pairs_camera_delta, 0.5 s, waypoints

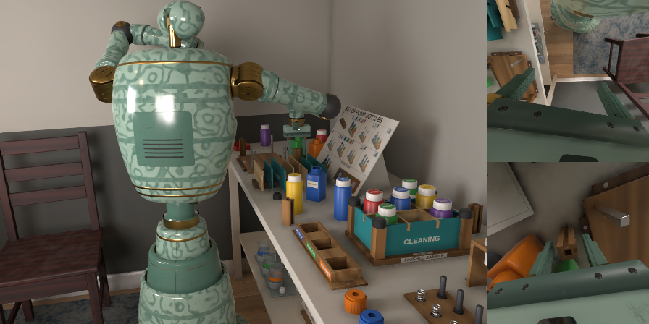R 234 -41 1839, 4 96 27, -100 6 -5, 50. L -187 -235 1637, 4 96 27, -100 1 10, 110. Base. Camera 1325, -4 -96 -27

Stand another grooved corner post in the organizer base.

R: rotation rx=+0.3 ry=-0.1 rz=-0.2 grip=-50 | L: position x=+0 y=-1 z=+0 rotation rx=-0.1 ry=+0.0 rz=+0.0 | base forward=+0 left=+0 turn_left=+0.0
